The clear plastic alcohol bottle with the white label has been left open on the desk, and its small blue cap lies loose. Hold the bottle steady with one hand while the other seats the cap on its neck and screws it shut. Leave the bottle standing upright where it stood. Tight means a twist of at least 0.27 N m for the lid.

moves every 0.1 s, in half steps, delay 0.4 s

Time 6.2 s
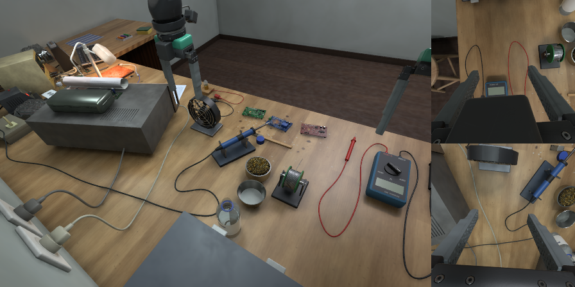C545 R476578377500600500583500444080e507473407 L582577320473588460417500556080e630497390

hold
B501501497
B502502489
B505505478
B507507467
B510510456
B512512446
B514514437
B516515430
B517516424
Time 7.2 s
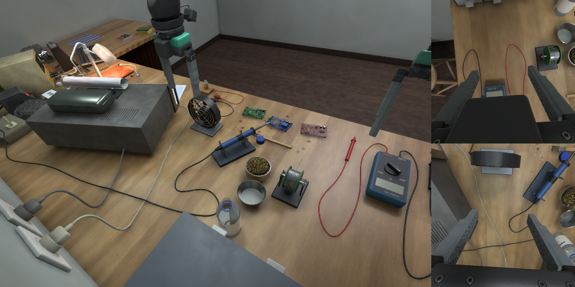C545 R474578381500600500580500439080e507473409 L578577318471588462420500560080e629497386

B518517419
B519517416
B519517415
B519517416
B519518418
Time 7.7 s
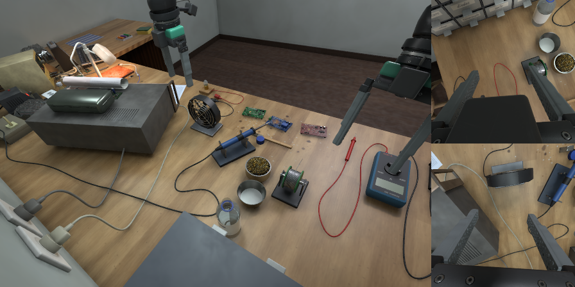C545 R470578397500600500564500423080e508473418 L557577313463588469436500577080e622497368

B518517421
B517516426
B515514433
B513512441
B511510450
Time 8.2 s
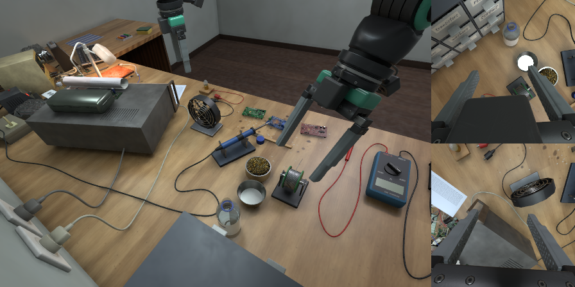C545 R470578420500600500539500408080e513473428 L529577314456588481461500592080e607497347

B509508460
B506507471
B503504483
hold
hold
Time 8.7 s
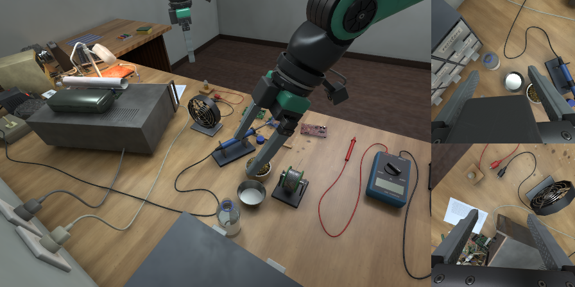C545 R475578437500600500517500401080e518473435 L508577320453588492483500599080e591497334

hold
hold
hold
R496500500501500502500 L504498495500498504500
R489500501500500504500e508508498 L510498488498496510500
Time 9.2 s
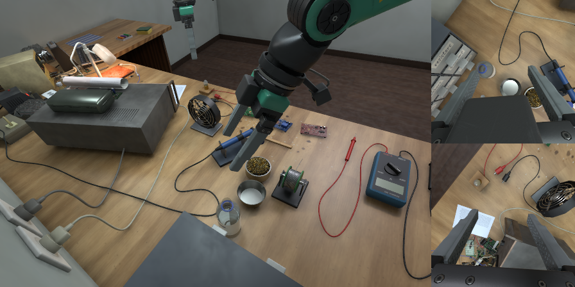C545 R477578441500600500511500401080e520473436 L503577323452588495489500599080e587497332

R468498503501500515500e521522498 L520492478498492519500
R450494503502500526500e538536494 L532486470496488527500
R454498490502496526500e541538488 L543478465495486534500
R475504468501492520494 L551468463493484539500
R499516431500484513500 L553460464491484540500
R518524399499478512490 L555454467491484540500
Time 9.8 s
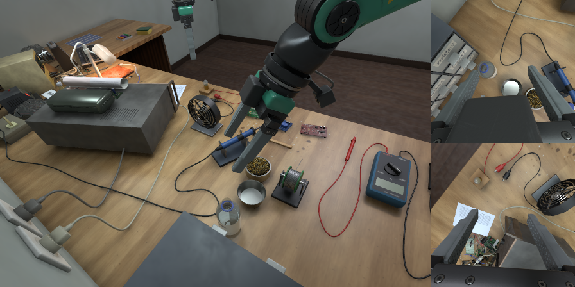C545 R475578441498600500511500401080e521474436 L504577321449586493487500599080e590497332

R534528373499472512500 L547456474492486533500
R548530361498468514495 L537464481495490525500
R563526356497464515500 L523476488
R576522358496464513495 L512488494499496507500
R589516363493462513500 L505494497499498503500
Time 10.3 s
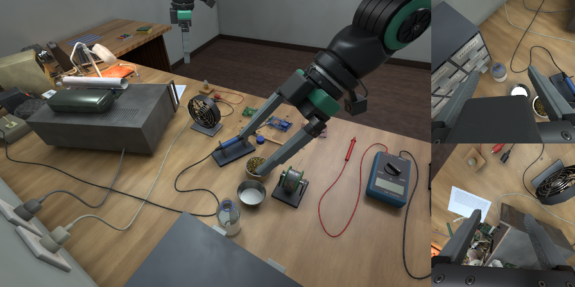C545 R471579433485599500517503402070e529482432 L513571315432571484478500597080e606494336

R600510370493462513494
R612504380491460513500
R621498389490460512495 L499500503
R631490400488458513500
R637482412488458511495
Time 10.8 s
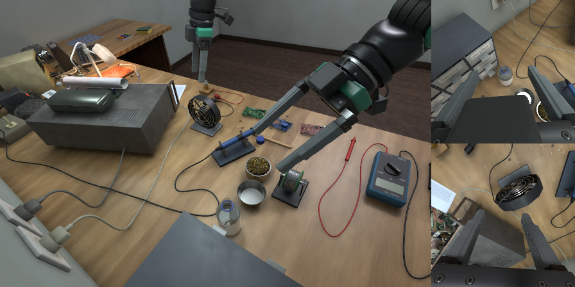C545 R483584407477597495538504408060e547491423 L518566312425563479473500596080e612492339

R640474427488458511500
R636470442487460509500
R613470458488466506500
R587476473491474505500
R553484484 L500500500
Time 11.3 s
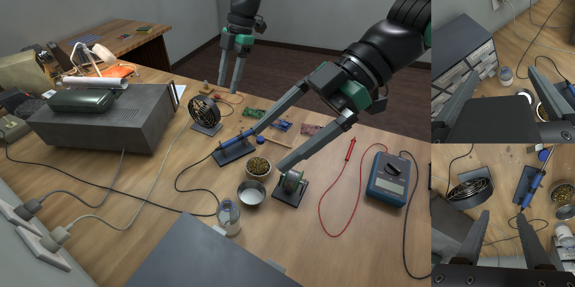C545 R505583386472594483560503420044e568497426 L518566312425563479473500596080e612492339

R528492493496492500497
R512496496497496499497
hold
hold
R500500500
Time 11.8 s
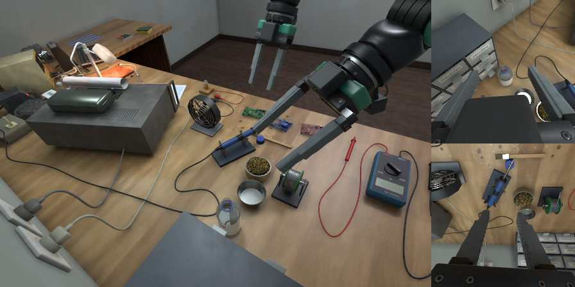C545 R526578378472592471575502434044e581497437 L518566313425563479473500596080e612492339

hold
hold
R500504500 L500504500
R500514500e500514500 L500514500e500514500
R500530500e500530500 L500528500e500530500
R500548500e500546500 L500546500e500546500
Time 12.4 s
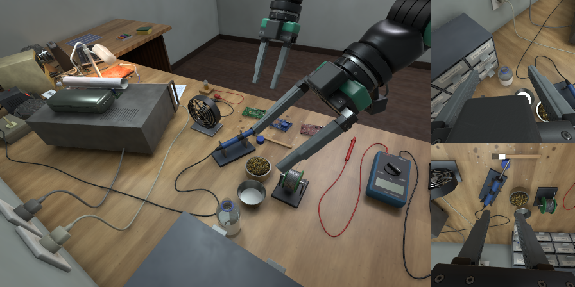C545 R527577378473591469576501436041e581497438 L518566313425563479473500596080e612492339

R500564500e496556497 L500562500e496556500
R500568500e496558497 L500568500e495560498
R500564500e496560497 L500566500e496560500
R500562500e499560498 L500564500e497560499
R500560500e500560500 L500560500e500560500
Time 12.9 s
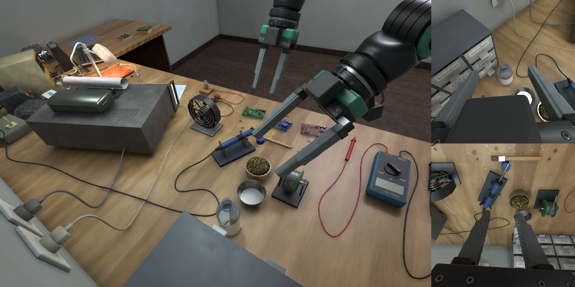C545 R527582378473591470576501436041e581500438 L518571313425563479473500596080e612495339

R500562500e500560500 L500562500e500560500
R500558500e500560500 L500558500e501560502
R500558500e500560500 L500558500e500560500
R500558500e500560500 L500558500e501560502
R500556500e501560502 L500556500e503558501
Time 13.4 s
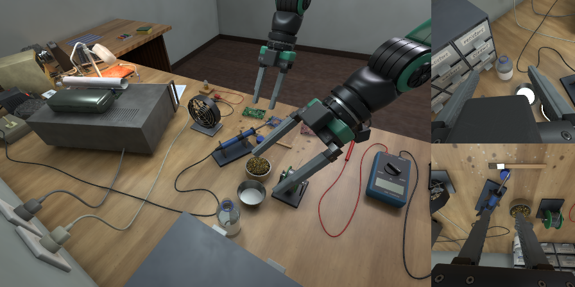C545 R527595378473591469576501436041e581511437 L518583312425563479473500596080e611507339

R500546500e505558504 L500546500e508556503
R500530500 L500530500
hold
hold
L500502500
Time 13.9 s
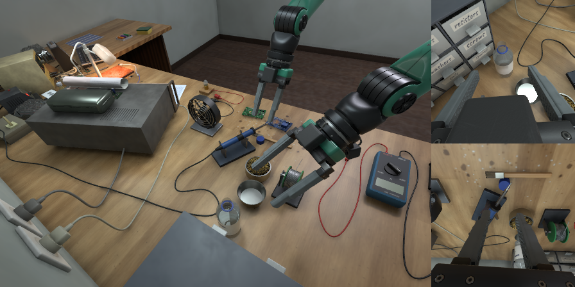C545 R527606378473591469576501436041e581522437 L518594312425563479473500596080e612518339

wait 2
R498508501504502498500
R498520501506502495500
R497540504511502490500
R498558505517502485500
R496568506521502480500
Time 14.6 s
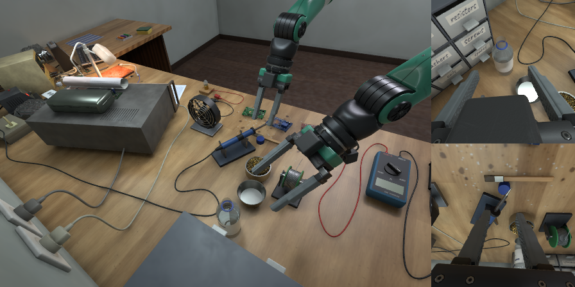C545 R527608378473591470576501436041e581527438 L518597312425563479473500596080e612523339

R496572506526502476500
R494566505528502475500
R495558503526502476500
R494546501524500477500
R496536500522500477500
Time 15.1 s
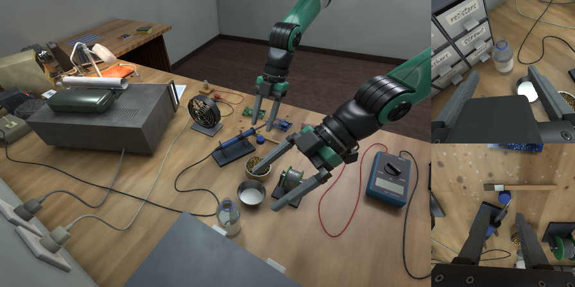C545 R527616378479595477576501435041e576528432 L518597312425563479473500596080e612523339

R498524501520500481500
R500514500515500486500
hold
hold
R501500502
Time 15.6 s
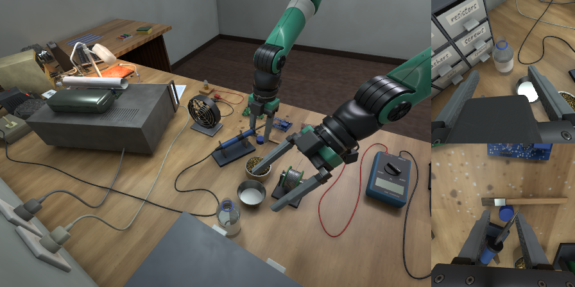C545 R526627379494600493575500434041e561525416 L518597312425563479473500596080e612523339

R501500502502500499500
hold
hold
hold
R500500500500500500460
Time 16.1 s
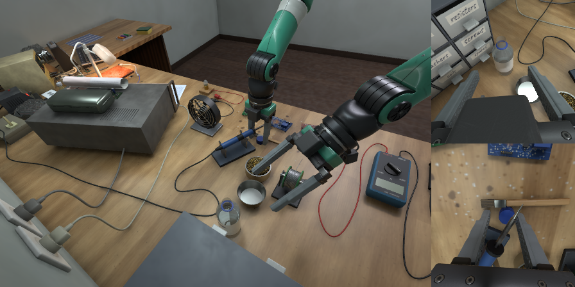C545 R526629379500600500575500434041e553521408 L518597312425563479473500596080e612523339

hold
hold
hold
hold
hold
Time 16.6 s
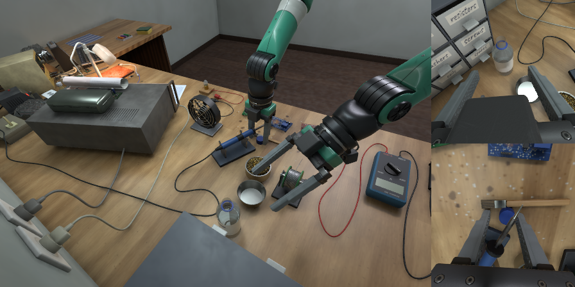C545 R526629379500600500575500434041e553521408 L518597313425563479473500596080e612523339

R500500500500502500500
R500498500496506505500
R499494498490514507500
R502486499486530512500
R507478501480546514500
R522476507480554513500
R539480514479554508500
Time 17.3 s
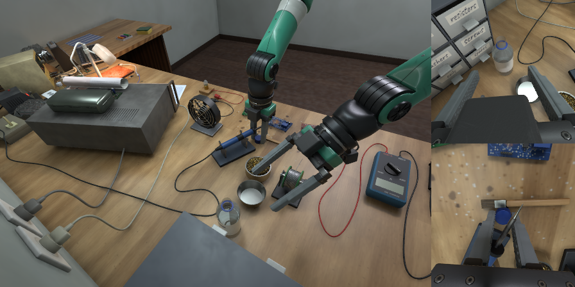C545 R526629379500600500575500434025e554521408 L518597312425563479473500596080e612523339

R559484524482540505500
R574486532486524503500
R579474536485512505500
R573458533482504509500
R555432519478494514500
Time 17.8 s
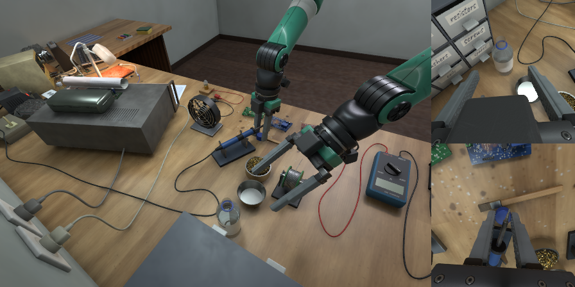C545 R528625379491599490555497417025e566527421 L518597313425563479473500596080e612523339

R533414503476482519500
R507416483481460525500
R487432466491438531500
R473452451501418538500
R464466442509406540500
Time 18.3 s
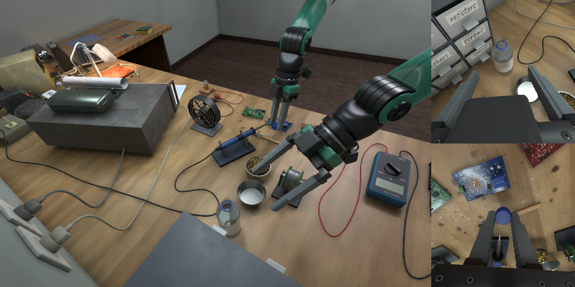C545 R541619385485597481546489412025e581527439 L518597313425563479473500596080e612523339

R458472440516400544500
R458474439518398545500
R458476439519398546500
R458474439520398548500
R458474439521400550500
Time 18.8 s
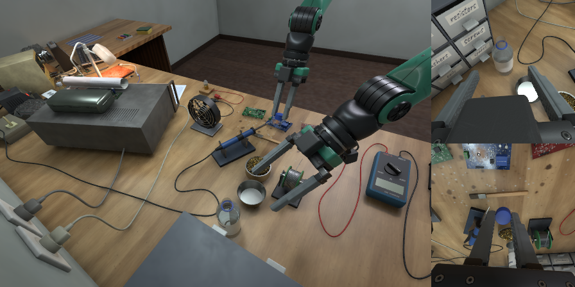C545 R540607380478592467577496437025e585526446 L518597313425563479473500596080e612523339

R458472439522400552500
R458470440522400552500
R458468440525400553500
R458466440525402554500
R458466440526402556500
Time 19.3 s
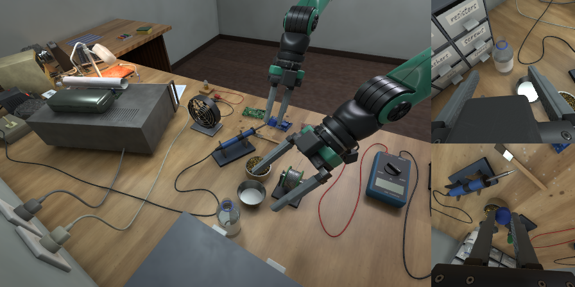C545 R532602368474589462596528499025e581527439 L518597312425563479473500596080e612523339

R461464441526404556500
R461462441527404558500
R461462441527406558500
R461460441528406560500 L498500501
R462458443528406560500 L492506497
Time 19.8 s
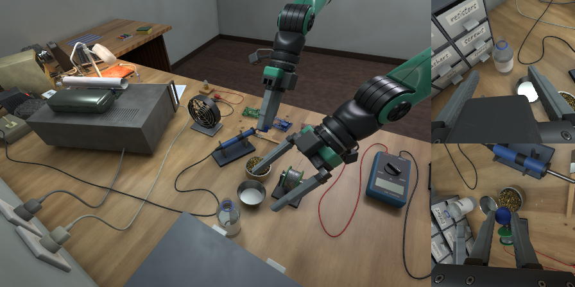C545 R524596357470585457562552559025e576528432 L518597312425563479473500596080e612523339

R462458443529408562500 L482516496
R464458447529412562500 L466530490
R465460448528418560500 L453540488
R472464458523432549500 L452538489
R479472468519448537500 L459532490
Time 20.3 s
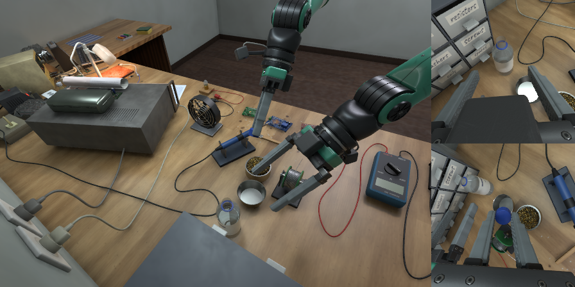C545 R517589345467581451494550587025e571527425 L518597312425563479473500596080e612523339

R488484481512468523500 L475520495
hold
L495504498
hold
hold
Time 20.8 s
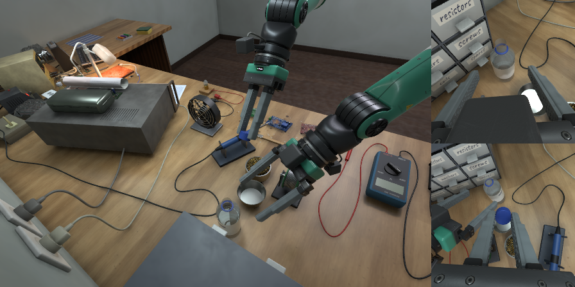C545 R511582336464577447438523575025e567526419 L510603310425563479473500596080e603526336

hold
R500500500500500500504 L492508497
L482518496
L466532490
L453542488
L448544486
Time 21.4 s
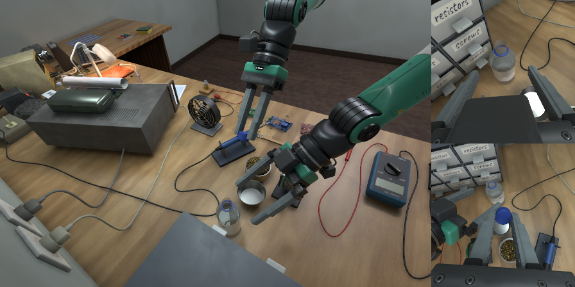C545 R511581335464576446432518571025e567526418 L509605310425563479473500596080e600526336

L448542486
L459534490
L469524491
L482514496
hold
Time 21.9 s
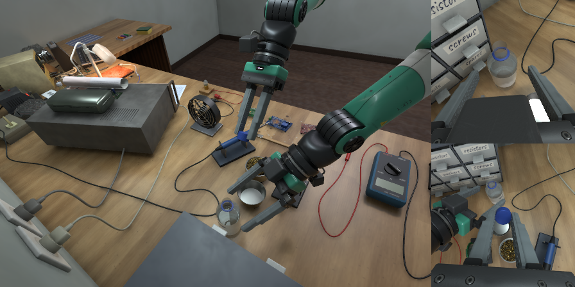C545 R511581335464576446432518571025e567526418 L503610308425563479473500596080e590528333

hold
L500502500500500500493
hold
hold
L499500498500500500493
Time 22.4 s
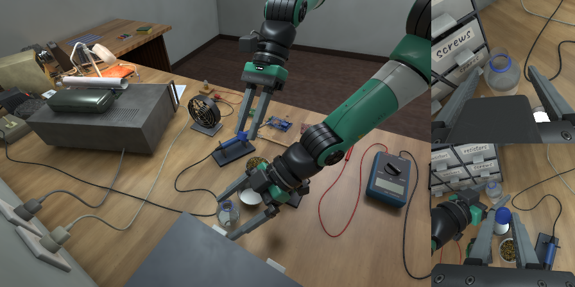C545 R511581335464576446432518571025e567526418 L497615307425563479473500596080e579527330

hold
L500500500500500500493
L500500500
L500500500500500500493
hold
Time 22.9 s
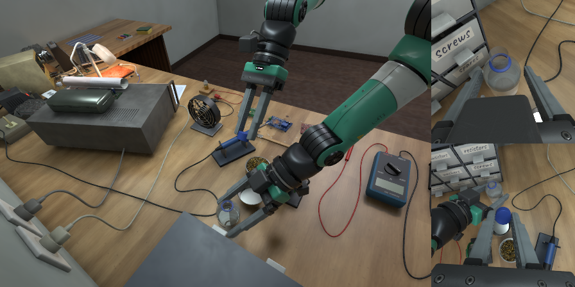C545 R511581335464576446432518571025e567526418 L497615307425563479473500596066e579527330

L500500500500500500493
hold
L500500500500500500493
L500498500500500500504
L500496500
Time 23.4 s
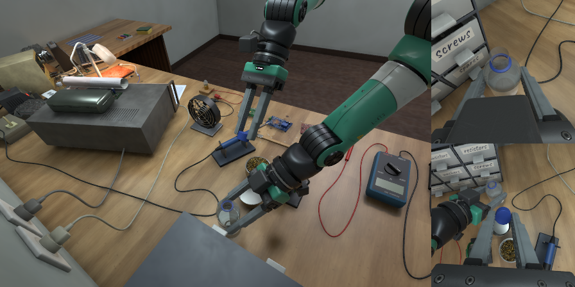C545 R511581335464576446432518571025e567526418 L497615306425563479473500596052e579527330

L501490502
L500484504496504502500
L502480508491508505500
L505480513483514506500
L507482519479518511500
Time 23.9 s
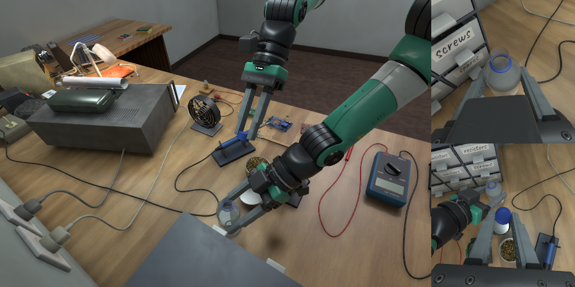C545 R511581335464576446432518571025e567526418 L497615306425563479473500596051e579527330

L509484522475522513500
L511486526473524514500
R499504494501500497500 L513486525471524513500
R497512486502500495500 L514486527471522513500
R495522473503498492500 L517484525471522513500
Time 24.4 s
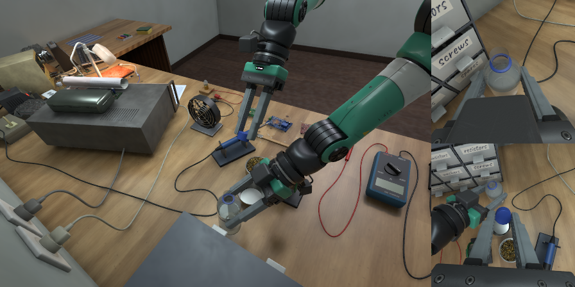C545 R511581335464576446432518571025e567526418 L497611308422559479479507598051e583528331

R493532459504498489500 L517484525471520513500
R491538451503498485500 L514486520477516512500
R491538446503500485500 L510490515482512509500
R493530454503500485500 L506494508
R494522467503500487500 L503496505
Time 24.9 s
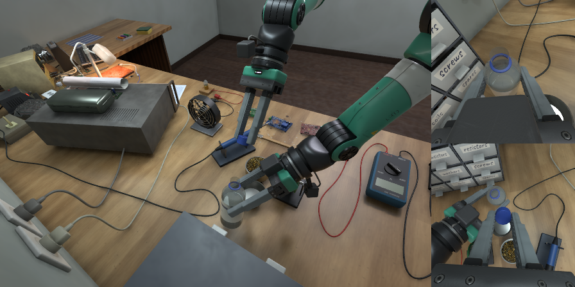C545 R510583333466578447432519571025e565526416 L500609313414548481493524597051e585528332

R497512481 L502498504498502501500
hold
hold
hold
hold
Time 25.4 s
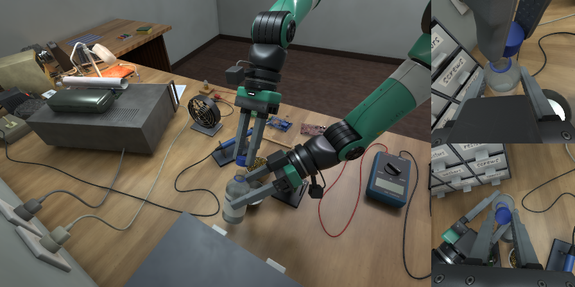C545 R509589324474582449434523571025e558521405 L502607316411543483498533594051e586528332

R501504497
R500510496
R499512494
R499512494
R498508492
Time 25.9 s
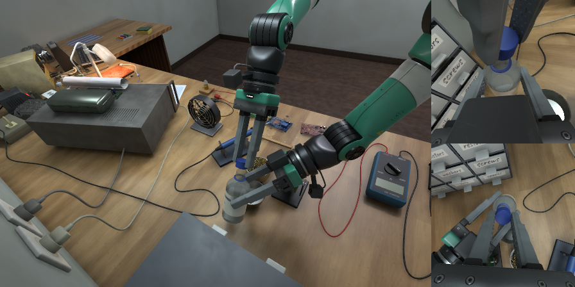C545 R509589323475582449434524571025e557520403 L502607316411542483498534594051e586528332

R498504492
R497500490
R496498493
R497500495504500498500
R497500495508500498500
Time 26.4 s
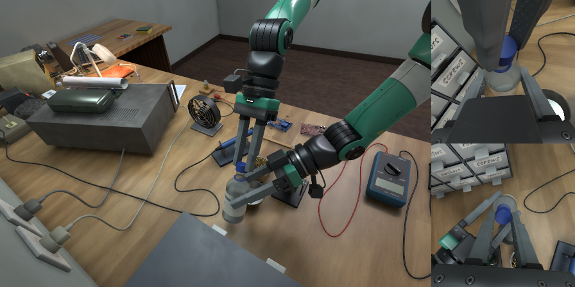C545 R509591322475582449434524571025e556519402 L502607316411542483498534594051e586528332

R497502495513502495500
R498504496521502494500
R498506496525502492500
R498508496524502490500
R498508496521502492500
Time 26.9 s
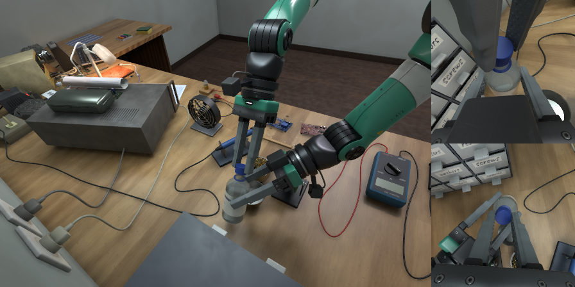C545 R508592322475584451434522572025e555518400 L501607316411542483498533594051e586528332

R499508498
R499506498508502498500
L500498500
R499502498502500499500
R499502498
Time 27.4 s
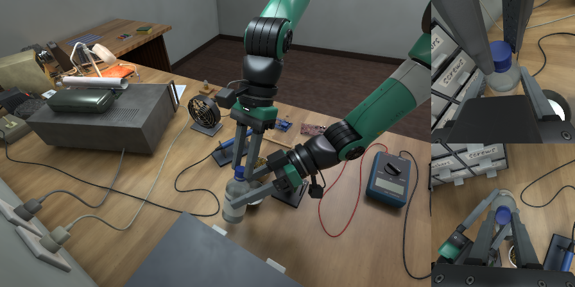C545 R508593321479591464436515576025e550511391 L502607316411543483498534594051e586528332

hold
hold
R500502500494536488490
R500502500485572474500
R500502500476610461500
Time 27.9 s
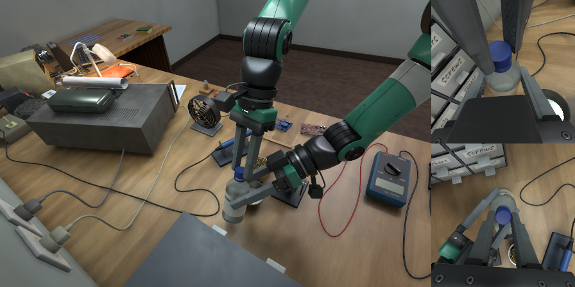C545 R508593321480592466437514576025e549509388 L501608316411543483498532595051e586528332

R500502500469632453500
R500502500467642449500
R500502500468648447500
R500502500467648445500
R501502502467650445500
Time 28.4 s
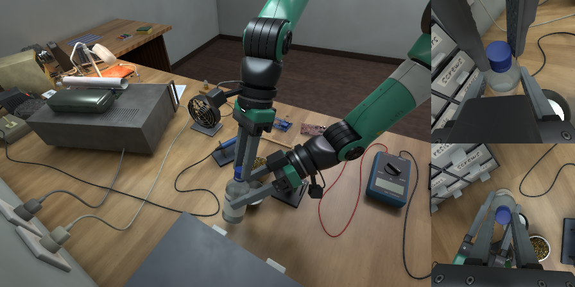C545 R508593321479592466469526591025e548508387 L501608316411543483498533594051e586528332

R501502502466650446500
R502502504466650446500
R501502502466648446500
R501502502466648446500
R501504502466648446500
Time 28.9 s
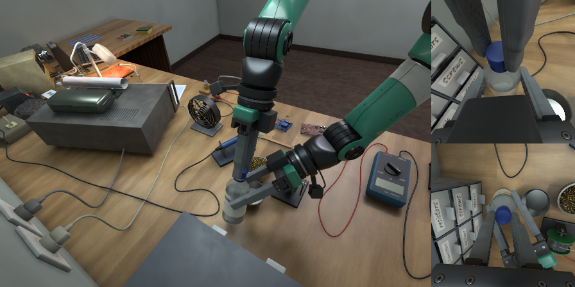C545 R508593320479592467564539567025e548508387 L501607316411543483498534594051e586528332

R501502502466648446500
R501502502466648446500
R501502502466648446500
R501502502466648446500
R501502502467648447500
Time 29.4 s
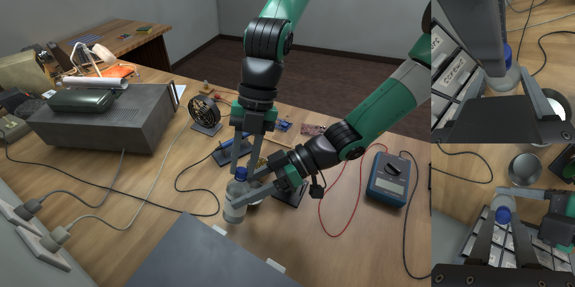C545 R508593320479592467596513475025e548508387 L502607316411542483498535594051e586528332

R501502502467648447500
R501502502467648447500
R502502499465648448500
R502502499465648448500
R502502499465648448500
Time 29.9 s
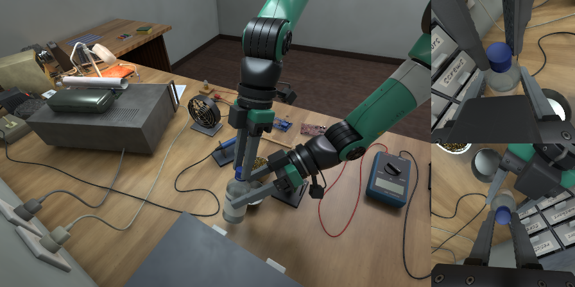C545 R508593321480592467532475409025e548508387 L502607316411542483498534594051e586528332

R502502499467646447500
R501500497468636451500
R501500497471620456500
R501498497476598465500
R499498498482574473500
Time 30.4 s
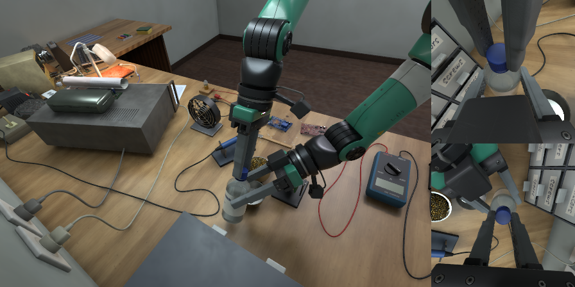C545 R508594321479592467437462432025e548508387 L502607316411542484499533594051e586528332

R499498498489548483500 L504500498498498501504
hold
hold
hold
hold
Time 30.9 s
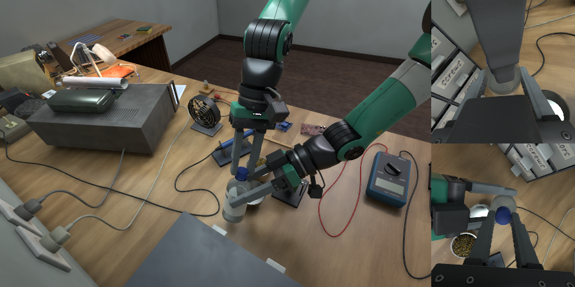C545 R508594321480592467403476494025e549508388 L501607316411543484500534594050e586528332

hold
R496498497497504499500
hold
hold
hold
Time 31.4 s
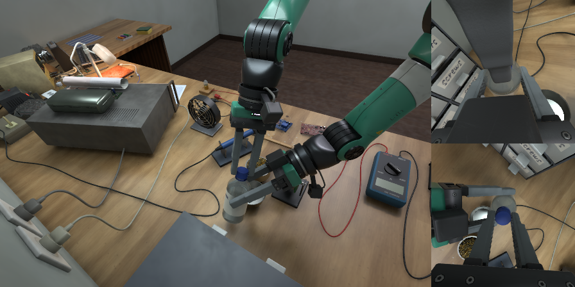C545 R508594321480592467402479501025e548508387 L501607316411543484500534594050e586528332

R497498499500504500517
hold
hold
R500500500
R500498500498500501500
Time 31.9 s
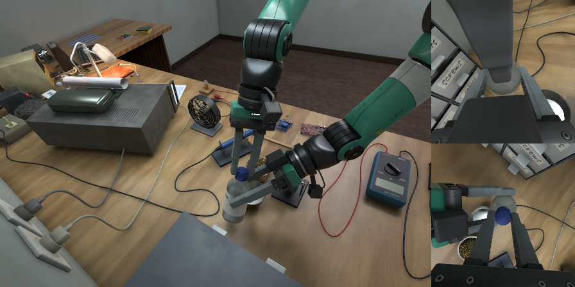C545 R508594321480592467402479502025e548508387 L501607316411543484500534594050e586528332

R500494500496500502500
R501490502493500504500
R504480507486500507500
R505470518481502512504 L499500498
R507462537476504514500 L498502496504498498500
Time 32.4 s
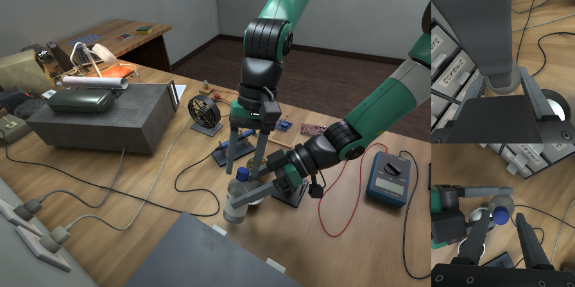C545 R508594321479592467402479503042e548508387 L502607316411542483498534594050e586528332

R508458555474506515507 L495506494509494495500
R507454571473508518500 L489510488517490494500
R509454579475508517500 L486514480524484490500
R507458571479508515500 L483516475528480488500
R507466553483506511500 L483516471530476485500
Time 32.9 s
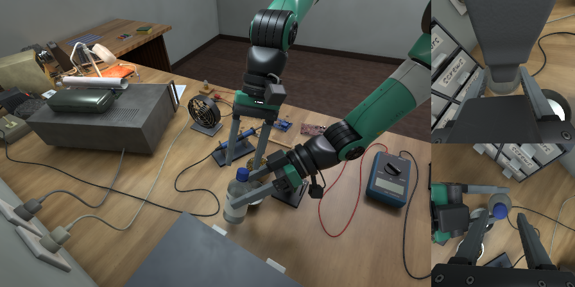C545 R508589324474587458404474507049e554517397 L501607316411543483498533594050e586528332

R503478532490504507500 L485516470530474485500
L485514470531472486500
L488514472529474487500
L490514476528476488500
L493516481522482491500
